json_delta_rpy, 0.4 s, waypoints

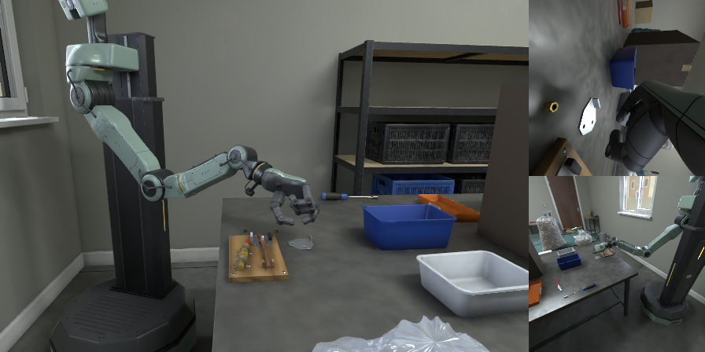R 282 788 62, 70 34 -63, -36 93 10, 7, tips 22 37 128, 24 75 131, 8 52 89, -13 49 79. Base. Camera 1058 904 361, -94 -26 -22, -26 96 1

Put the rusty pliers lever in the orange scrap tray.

{"arm": {"position": {"x": 64.9, "y": -77.4, "z": 18.2}, "rotation": {"roll": -0.8, "pitch": -2.7, "yaw": -0.4}, "grip": 0.07, "thumb": {"thumb_x": 0.1, "thumb_y": 0.1, "thumb_z": 0.0}, "index": {"index_x": 0.5, "index_y": -0.4, "index_z": -0.1}, "middle": {"middle_x": 0.0, "middle_y": 0.0, "middle_z": 0.2}, "ring": {"ring_x": 0.0, "ring_y": 0.2, "ring_z": -0.3}}}
